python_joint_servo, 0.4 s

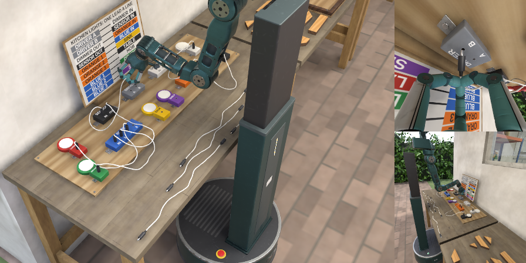R joints -7 8 99 -20 -75 -93, 534 65 77, 38 39 -84, -39 89 23, 0, tips 0 -5 136, 6 3 135, -5 3 136. Torso joints 793. Base. Camera -612 1171 1346, 40 -58 -71, -82 -57 1
arm.servo_j([-0.114, 0.134, 1.736, -0.355, -1.317, -1.628])
arm.gripper.move(0.000)
arm.move_thumb(0.000, -0.005, 0.136)
arm.move_index(0.006, 0.003, 0.135)
arm.move_middle(-0.005, 0.003, 0.136)
torso.move(0.793)
base.move(0.000, 0.000, 0.000)

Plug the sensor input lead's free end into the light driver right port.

arm.servo_j([-0.129, 0.148, 1.683, -0.368, -1.289, -1.602])
arm.gripper.move(0.029)
arm.move_thumb(0.000, 0.016, 0.113)
arm.move_index(-0.023, -0.013, 0.100)
arm.move_middle(0.023, -0.013, 0.100)
